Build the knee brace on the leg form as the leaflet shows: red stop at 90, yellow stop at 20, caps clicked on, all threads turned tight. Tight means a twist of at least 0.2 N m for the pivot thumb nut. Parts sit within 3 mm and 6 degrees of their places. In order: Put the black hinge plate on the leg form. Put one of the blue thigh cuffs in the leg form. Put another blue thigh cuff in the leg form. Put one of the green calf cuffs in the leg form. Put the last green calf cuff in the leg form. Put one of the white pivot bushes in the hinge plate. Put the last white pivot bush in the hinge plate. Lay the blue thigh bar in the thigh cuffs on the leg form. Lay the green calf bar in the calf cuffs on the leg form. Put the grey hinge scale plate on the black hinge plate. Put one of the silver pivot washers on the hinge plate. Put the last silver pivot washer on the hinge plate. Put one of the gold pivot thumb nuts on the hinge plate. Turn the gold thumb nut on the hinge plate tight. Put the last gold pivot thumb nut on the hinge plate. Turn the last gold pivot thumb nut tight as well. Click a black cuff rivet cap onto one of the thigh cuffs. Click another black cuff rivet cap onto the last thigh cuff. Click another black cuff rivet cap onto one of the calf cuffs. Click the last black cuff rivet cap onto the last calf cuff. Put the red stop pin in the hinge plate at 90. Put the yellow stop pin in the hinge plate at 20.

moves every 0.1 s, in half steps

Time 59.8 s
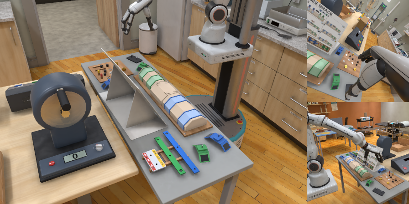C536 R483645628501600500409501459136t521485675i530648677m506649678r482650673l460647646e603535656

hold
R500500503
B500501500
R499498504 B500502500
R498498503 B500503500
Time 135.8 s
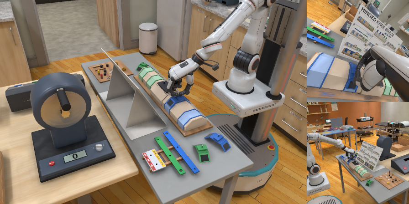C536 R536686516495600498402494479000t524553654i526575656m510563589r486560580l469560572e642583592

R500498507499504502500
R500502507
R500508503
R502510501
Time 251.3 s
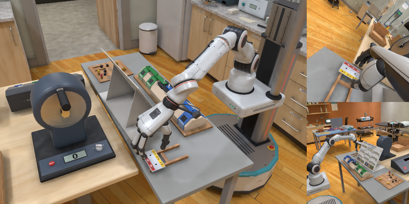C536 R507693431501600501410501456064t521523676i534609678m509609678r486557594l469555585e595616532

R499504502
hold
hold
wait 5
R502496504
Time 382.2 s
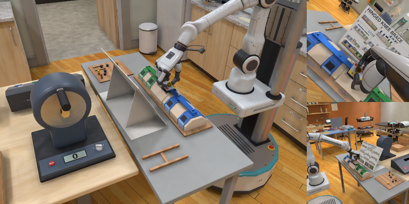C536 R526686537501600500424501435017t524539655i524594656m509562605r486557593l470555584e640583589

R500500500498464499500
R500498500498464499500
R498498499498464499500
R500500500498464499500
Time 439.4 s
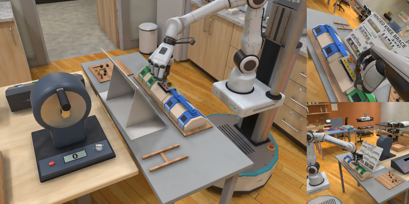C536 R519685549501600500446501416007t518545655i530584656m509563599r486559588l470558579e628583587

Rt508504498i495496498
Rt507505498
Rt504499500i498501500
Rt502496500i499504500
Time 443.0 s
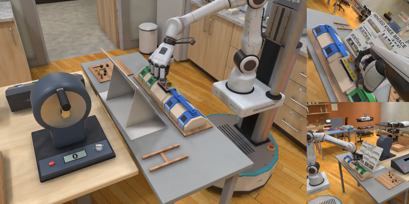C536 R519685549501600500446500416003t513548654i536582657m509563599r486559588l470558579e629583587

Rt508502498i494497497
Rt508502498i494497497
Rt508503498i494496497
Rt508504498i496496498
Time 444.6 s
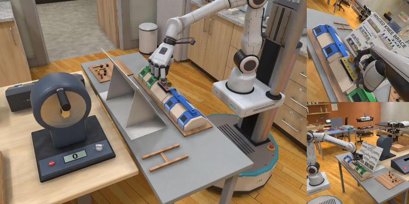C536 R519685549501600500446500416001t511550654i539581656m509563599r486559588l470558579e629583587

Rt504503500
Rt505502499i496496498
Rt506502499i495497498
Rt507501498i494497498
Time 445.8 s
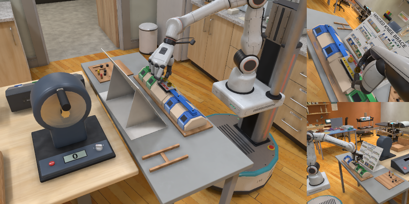C536 R519685549501600500446500416015t524540654i525589656m509563599r486559588l470558579e629583587

Rt492499500i507501500
Rt487503500i512497500
Rt487506500i512494500
Rt492506500i507494500
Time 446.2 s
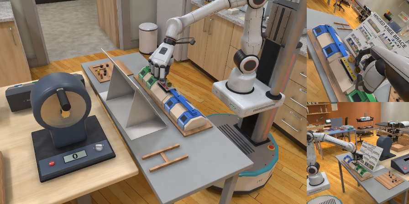C536 R519685549501600500446500416009t509544654i540585656m509563599r486559588l470558579e629583587

Rt499507499i501494499
Rt504508499i497493498
Rt505508499i495493498
Rt505504499
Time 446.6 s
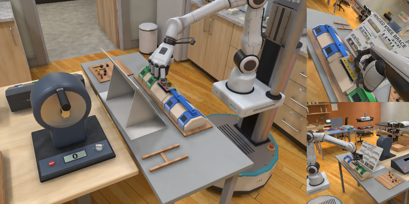C536 R519685549501600500445500416000t511550654i538580656m509563599r486559588l470558579e629583587

Rt505502499i496496498
Rt506501499i496497498
Rt507501499i495497498
Rt508502498i494497497
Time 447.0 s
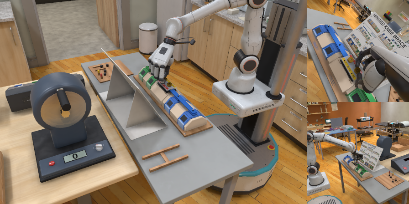C536 R519685549501600500446500416004t514547654i535582657m509563599r486559588l470558579e629583587

Rt508502498i494497497
Rt509503498i495496497
Rt508504498i496496498
hold
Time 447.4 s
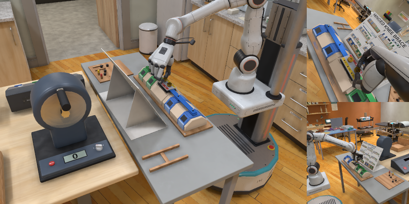C536 R519685549501600500446501416008t523544654i527585656m509563599r486559588l470558579e628583587

Rt502498500i498502500
Rt501495500i499505500
Rt500495500i501505500
Rt495498500i505502500
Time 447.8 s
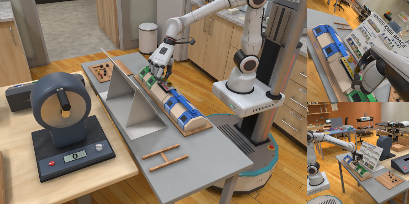C536 R519685549501600500446500416016t524539654i526590656m509563599r486559588l470558579e629583587

Rt489502500i510498500
Rt486505500i513495500
Rt490506500i510494500
Rt496506500i503494499
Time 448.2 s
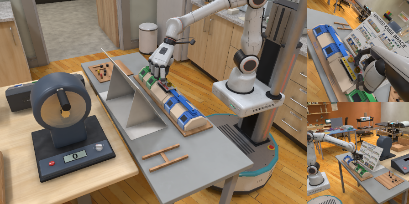C536 R519685549501600500446500416009t509544654i540585657m509563599r486559588l470558579e629583587

R502500501t502507499i498493498
Rt505508499i495493498
Rt506505499
hold
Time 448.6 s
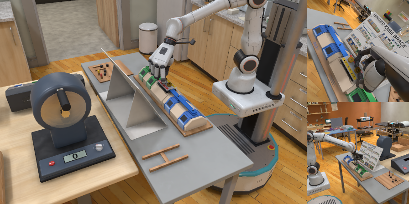C536 R519685549501600500445500416001t511550654i538580656m509563599r486559588l470558579e629583587

Rt505502499i496497498
Rt506501499i495497498
Rt508501498i494497497
Rt509502498i494497497
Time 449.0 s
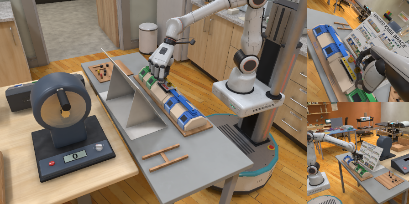C536 R519685549501600500446501416005t516546654i533583656m509563599r486559588l470558579e629583587

Rt509503498i494497497
Rt508504498i495496498
Rt507505498
Rt504499500i498501500
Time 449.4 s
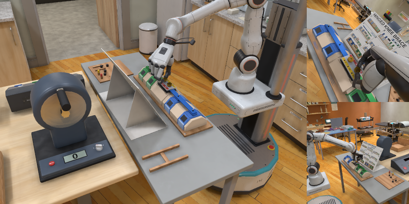C536 R519685549501600500446500416009t523544654i526585656m509563599r486559588l470558579e628583587

Rt502496500i499504500
Rt501495500i500505500
Rt497497500i503503500
Rt491500500i508500500
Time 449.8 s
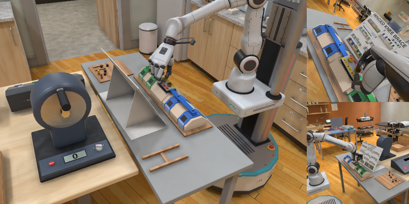C536 R520685549501600500446500416016t523539654i527590656m509563599r486559588l470558579e629583587

Rt486504500i512496500
Rt487506500i512494500
Rt493506500i506494500
Rt501507499i500494499
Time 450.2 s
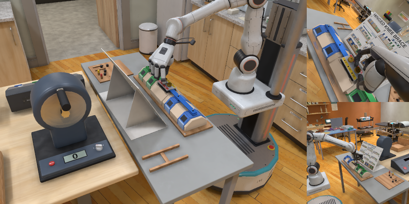C536 R520685549501600500446500416006t508546654i541583656m509563599r486559588l470558579e629583587

Rt505508499i496493498
Rt505507499i495493498
Rt504503499i496495498
Rt505502499i496496498
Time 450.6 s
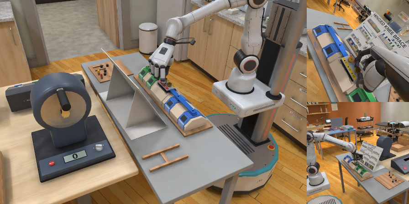C536 R520685549501600500445500416001t511550654i538581657m509563599r486559588l470558579e629583587

Rt506502498i495497497
Rt508501498i495497497
Rt508502498i494497497
Rt509503499i494497498
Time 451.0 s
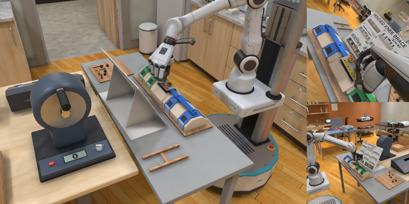C536 R519685549501600500446501416006t516546654i533583656m509563599r486559588l470558579e629583587

Rt509504499i495496498
Rt508504498i496495498
hold
Rt502497500i498502500
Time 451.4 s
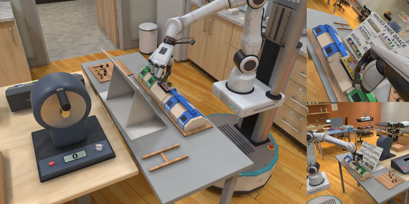C536 R519685549501600500446500416009t524544654i525585657m509563599r486559588l470558579e628583587

Rt501495500i500505500
Rt499495500i502505500
Rt494498500i507502500
Rt488502500i511498500
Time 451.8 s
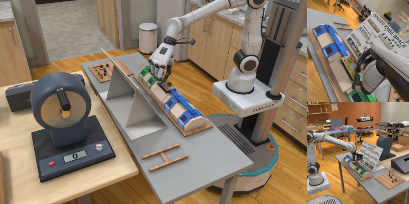C536 R520685549501600500446500416016t520539654i531590657m509563599r486559588l470558579e629583587

Rt486506500i512494500
Rt490507499i508494499
Rt497507500i502494499
Rt503507499i497493498
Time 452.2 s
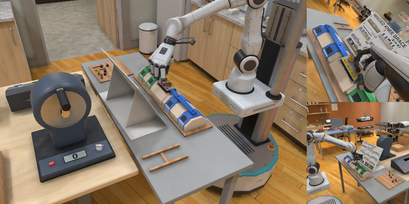C536 R520685549501600500446500416004t508548654i540582656m509563599r486559588l470558579e629583587

Rt506507499i496493498
Rt506504499i496494498
Ri496496498
Rt506502499i495496498
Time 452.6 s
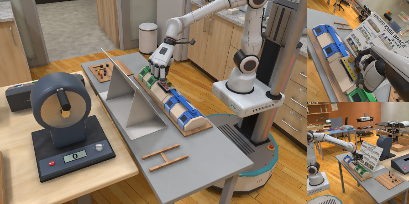C536 R519685549501600500445501416002t511549654i537581656m509563599r486559588l470558579e629583587

Rt507502499i495497498
Rt509502498i495497497
Rt509502498i494497497
Rt509503498i494496498
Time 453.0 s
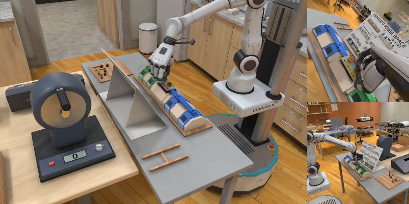C536 R519685549501600500446501416007t518545654i530584656m509563599r486559588l470558579e628583587

Rt509504498i495496498
Ri497495498
Rt503498500i498501500
Rt501496500i499504500
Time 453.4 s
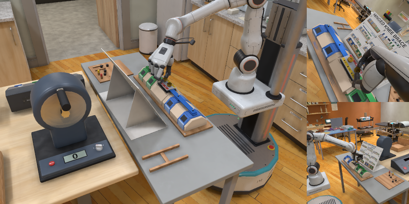C536 R519685549501600500446500416010t523543655i525586657m509563599r486559588l470558579e628583587

Rt500495500i500505500
Rt496497500i504503500
Rt491500500i510499500
Rt487504500i513495500
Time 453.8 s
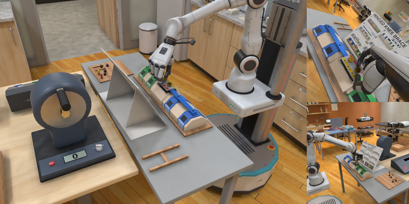C536 R520685549501600500446500416015t517540655i533589657m509563599r486559588l470558579e629583587

Rt488506499i511494499
Rt495507499i505494499
Rt501507499i499494499
Rt505508499i495493498
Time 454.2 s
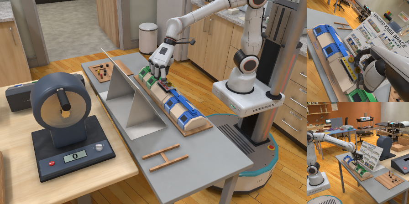C536 R520685549501600500446500416002t510549654i540581656m509563599r486559588l470558579e629583587

Rt505505499i495494498
Rt505504499
Rt506503499i496496498
Rt507502499i495496498
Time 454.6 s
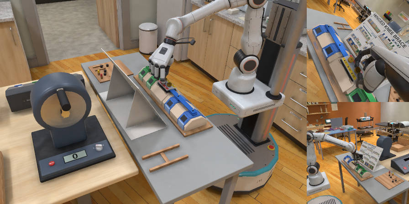C536 R519685549501600500446500416003t512548654i537582657m509563599r486559588l470558579e629583587

Rt508502499i494497498
Rt509502498i494496497
Rt508503498i494496497
R502500501t508504498i495496497
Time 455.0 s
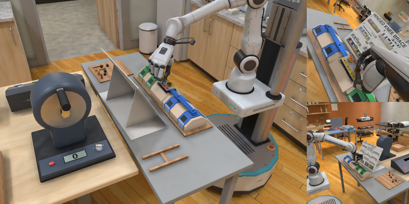C536 R519685549501600500446501416008t520545654i529585656m509563599r486559588l470558579e628583587

Rt507505498i496495498
Rt503499500i497500500
Rt501497500i499503500
Rt501495500i500505500
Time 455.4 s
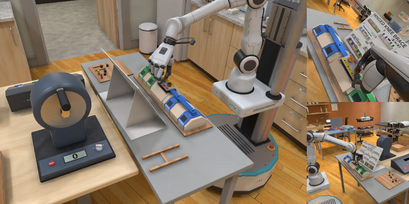C536 R519685549501600500446501416012t524542654i525587656m509563599r486559588l470558579e628583587

Rt498496500i502503500
Rt492499500i507501500
Rt487503500i512497500
Rt487506500i513495500
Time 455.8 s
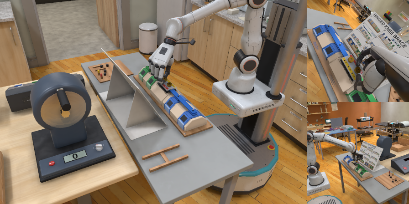C536 R519685549501600500446500416013t513541654i536588657m509563599r486559588l470558579e629583587

Rt492506499i507494499
Rt499507499i501494498
Rt504507499i496493498
Rt505507499i495493498
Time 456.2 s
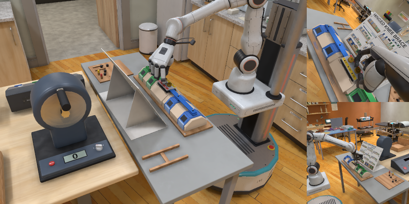C536 R519685549501600500446500416001t510549654i539581656m509563599r486559588l470558579e629583587

Rt505504500i496495499
Rt505503499
Rt506502499i496496498
Rt507502498i495497497
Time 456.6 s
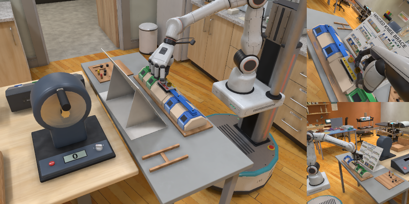C536 R519685549501600500446500416003t513548654i536582657m509563599r486559588l470558579e629583587

Rt508502498i494497497
Rt509502498i494497497
Rt508503498i494496498
Rt507504498i495496498
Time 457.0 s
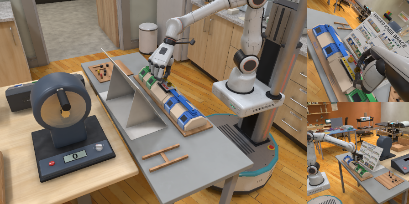C536 R519685549501600500446501416007t520545654i529584656m509563599r486559588l470558579e628583587

Rt506505498
Rt503498500i499502500
Rt502495500i500505500
Rt500495500i501505500
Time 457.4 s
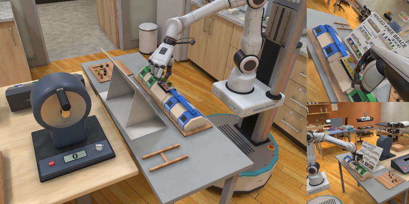C536 R519685549501600500446500416013t525541654i526588656m509563599r486559588l470558579e628583587

Rt494497500i505502500
Rt488501500i510498500
Rt486505500i513495500
Rt490507500i510494500
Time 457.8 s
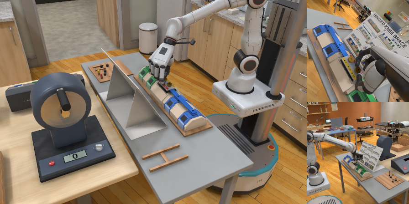C536 R519685549501600500446500416011t511543654i539586656m509563599r486559588l470558579e629583587

Rt496507500i503494500
Rt502507499i497494498
Rt505508499i495493498
Rt506505499
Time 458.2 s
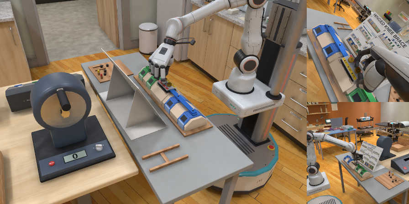C536 R519685549501600500446500416001t510550654i538580656m509563599r486559588l470558579e629583587

Rt505503499i497496498
Rt506502499i496497498
Rt507502499i495497498
Rt507502499i494498498
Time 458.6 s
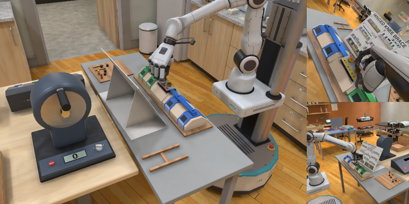C536 R519685549501600500446500416004t514547655i535582657m509563599r486559588l470558579e629583587

R502500501t508502498i494497497
Rt509503498i494497498
Rt508504498i495496498
Rt507504498
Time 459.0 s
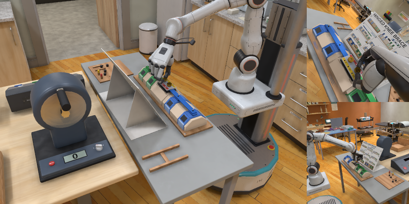C536 R519685549501600500446500416008t522544655i527584657m509563599r486559588l470558579e628583587

Rt504499500i498501500
Rt502496500i499504500
Rt501495500i500505500
Rt497497499i503503499
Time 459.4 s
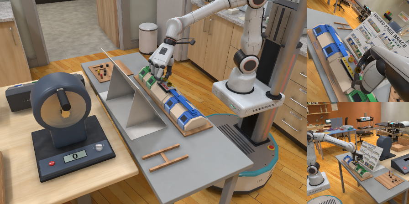C536 R519685549501600500446500416015t524540655i526589656m509563599r486559588l470558579e628583587

Rt491500500i508500500
Rt486504500i512496500
Rt487506500i512494500
Rt493506499i506494499
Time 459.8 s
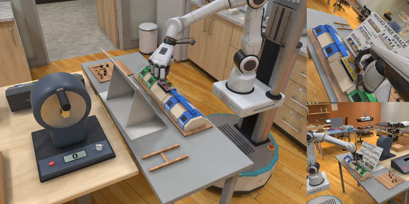C536 R519685549501600500446500416010t510543654i539585656m509563599r486559588l470558579e629583587

Rt500506500i500494499
Rt505507499i496493498
Rt506507499i496494498
Rt505504499
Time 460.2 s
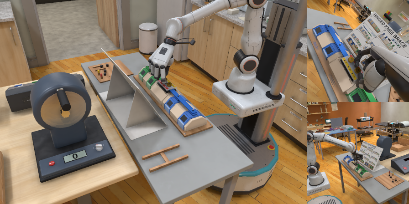C536 R519685549501600500446501416000t511550654i539580656m509563599r486559588l470558579e629583587

Rt505502499i496497498
Rt506502499i495497498
Rt507501499i494498498
Rt508502498i494498498
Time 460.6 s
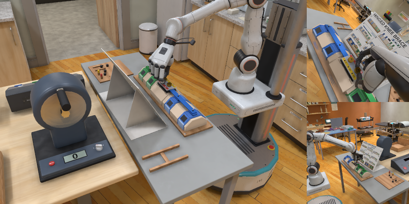C536 R519685549501600500446500416005t515547655i533583656m509563599r486559588l470558579e628583587

Rt509502498i494497498
Rt509503498i495496498
Rt508504498i496496498
hold
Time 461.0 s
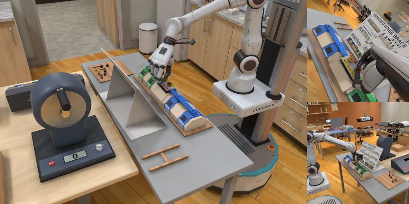C536 R519685549501600500446500416008t522544654i527584656m509563599r486559588l470558579e628583587

Rt502498500i499503500
Rt501495500i500505500
Rt499496500i502505500
Rt493498500i506502500
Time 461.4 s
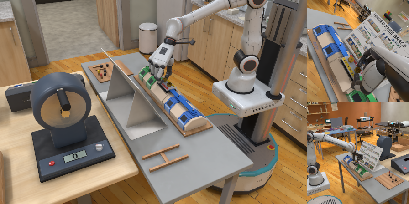C536 R519685549501600500446500416015t523540654i527590656m509563599r486559588l470558579e628583587

Rt488502500i511498500
Rt486505500i512495500
Rt491506500i509494500
Rt497507499i502494499
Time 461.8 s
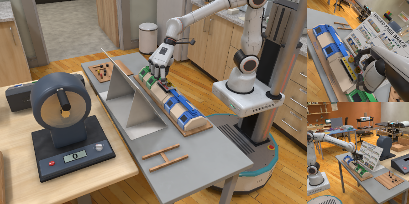C536 R519685549501600500446500416007t508545654i541584656m509563599r486559588l470558579e629583587

Rt503508499i497493498
Rt505508499i495492498
Rt505504500i496495499
Rt505502499
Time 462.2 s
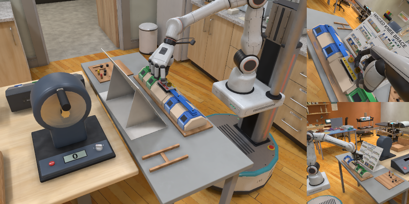C536 R519685549501600500445500416001t511550654i538580656m509563599r486559588l470558579e629583587

Rt506502499i496497498
Rt507501498i495497497
Rt508502498i494498497
Rt509502498i494497497
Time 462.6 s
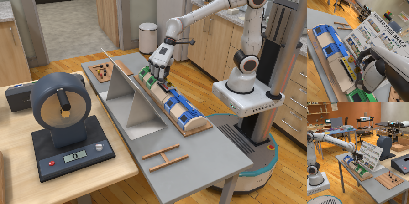C536 R519685549501600500446501416006t516546654i532583656m509563599r486559588l470558579e628583587

Rt509503498i494497498
Rt508504498i495496498
Rt507505498
Rt503499500i498501500
